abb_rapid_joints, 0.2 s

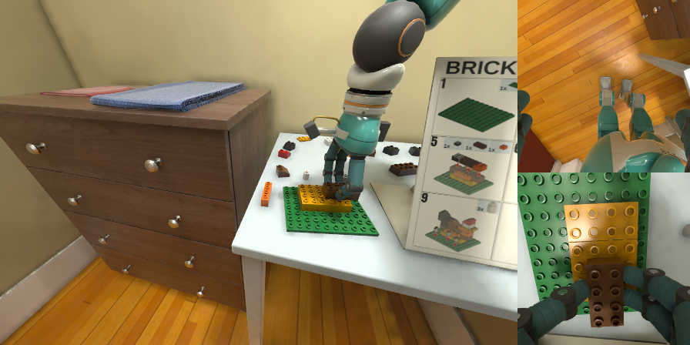R joints -40 125 13 136 -106 40 -69, 250 -374 47, 2 -2 -100, 65 -76 3, 26, tips 0 -20 144, 12 23 146, -12 23 146. L joints 108 60 -49 114 -62 111 -4, 349 131 388, 0 0 -100, 0 -100 0, 126, tips 0 75 145, 12 -74 147, -12 -74 147. Torso joints 466. Base. Head -46 32. Camera 170 -64 256, 59 -61 -53, -72 -70 0
T_ROB_R: MoveAbsJ [-40.1,125.2,13.0,135.6,-105.6,39.8,-68.8], vmax, fine, tool0;
T_ROB_R: g_MoveTo 25.5;
T_ROB_R: Set_thumb [0.0,-20.0,143.7];
T_ROB_R: Set_index [11.5,22.7,146.2];
T_ROB_R: Set_middle [-11.5,22.6,146.1];
T_ROB_L: MoveAbsJ [108.4,60.3,-49.3,113.5,-61.6,111.3,-4.0], vmax, fine, tool0;
T_ROB_L: g_MoveTo 126.1;
T_ROB_L: Set_thumb [0.0,75.1,145.4];
T_ROB_L: Set_index [11.5,-74.0,146.5];
T_ROB_L: Set_middle [-11.5,-74.1,146.5];
Set_torso [466.0];
Set_base [0.0,0.0,0.0];
Set_head [-45.8,32.1];

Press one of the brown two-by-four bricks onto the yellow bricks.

T_ROB_R: MoveAbsJ [-40.2,125.3,13.1,135.8,-105.5,39.8,-68.8], vmax, fine, tool0;
T_ROB_R: g_MoveTo 25.4;
T_ROB_R: Set_thumb [0.0,-20.5,142.6];
T_ROB_R: Set_index [11.5,24.3,146.1];
T_ROB_R: Set_middle [-11.5,24.1,146.1];
Set_base [0.1,0.0,0.0];
Set_head [-45.7,32.1];
